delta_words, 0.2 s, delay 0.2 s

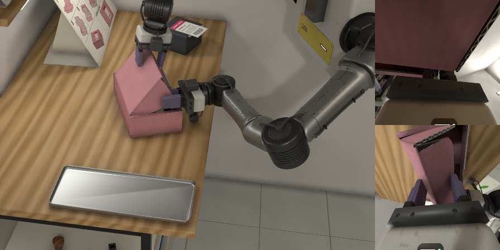R -63 960 1570, -13 99 -4, 95 14 27, 55. L -11 1009 1442, -95 2 -30, 30 3 -95, 14. Base. Camera 1123, 3 60 80, 100 -5 0

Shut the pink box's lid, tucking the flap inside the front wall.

R right 1 down 3 near 1 tipaway 0 close 1 L right 42 up 1 away 9 tipaway 3 tipright 3 open 1 B500500500
